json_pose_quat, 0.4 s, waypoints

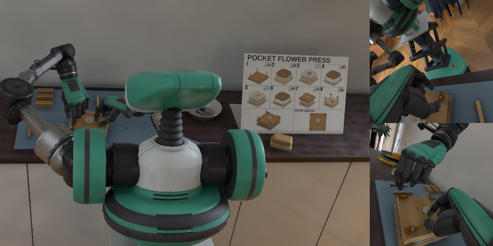R 543 162 71, 9 49 -87, 66 62 42, 0, tips 15 37 124, 16 58 125, 6 44 75, -10 40 66, -22 39 59. L 516 259 101, -1 2 -100, 90 43 0, 15, tips 15 -26 124, 16 -68 125, 6 -44 74, -10 -40 66, -22 -38 59. Base. Camera -918 218 1184, 78 -19 -60, -15 -98 12
{"right": {"position": [0.543, 0.162, 0.071], "rotation": [0.052, -0.353, -0.899, -0.254], "gripper": 0.000, "thumb": [0.015, 0.037, 0.124], "index": [0.016, 0.058, 0.125], "middle": [0.006, 0.044, 0.075], "ring": [-0.010, 0.040, 0.066], "little": [-0.022, 0.039, 0.059]}, "left": {"position": [0.516, 0.259, 0.101], "rotation": [0.010, -0.534, -0.846, -0.006], "gripper": 0.015, "thumb": [0.015, -0.026, 0.124], "index": [0.016, -0.068, 0.125], "middle": [0.006, -0.044, 0.074], "ring": [-0.010, -0.040, 0.066], "little": [-0.022, -0.038, 0.059]}, "base": [0.000, 0.000, 0.000]}

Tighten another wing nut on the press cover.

{"right": {"position": [0.546, 0.162, 0.059], "rotation": [0.053, -0.354, -0.901, -0.247], "gripper": 0.020, "thumb": [0.009, 0.016, 0.126], "middle": [0.006, 0.044, 0.074], "little": [-0.021, 0.039, 0.059]}, "left": {"position": [0.516, 0.259, 0.099], "rotation": [0.010, -0.399, -0.917, -0.004], "thumb": [0.015, -0.025, 0.124], "index": [0.015, -0.068, 0.125], "ring": [-0.010, -0.040, 0.065], "little": [-0.021, -0.039, 0.059]}}
